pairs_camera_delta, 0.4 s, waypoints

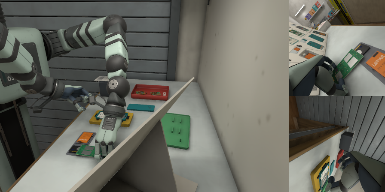R -207 40 691, 76 64 16, 14 -40 91, 28, tips 13 11 90, 13 67 92, 5 37 62, -8 34 55. L -118 171 539, -8 91 41, 14 -40 91, 22, tips 14 -16 90, 14 -62 91, 6 -38 54, -8 -35 49. Base. Camera 376, 1 -91 -41

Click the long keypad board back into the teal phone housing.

R: position x=+0 y=+0 z=+0 rotation rx=-0.1 ry=-0.3 rz=+0.5 grip=+1 thumb thumb_x=+0 thumb_y=-1 thumb_z=+1 index index_x=+0 index_y=+0 index_z=+0 middle middle_x=+0 middle_y=+0 middle_z=+0 ring ring_x=+0 ring_y=+0 ring_z=+0 | L: position x=+0 y=-36 z=+6 rotation rx=-0.1 ry=+0.0 rz=+0.0 grip=-15 thumb thumb_x=+1 thumb_y=-3 thumb_z=+0 index index_x=+0 index_y=+5 index_z=-1 middle middle_x=+0 middle_y=+0 middle_z=+0 ring ring_x=+0 ring_y=+0 ring_z=+0 | base forward=+0 left=+0 turn_left=+0.0
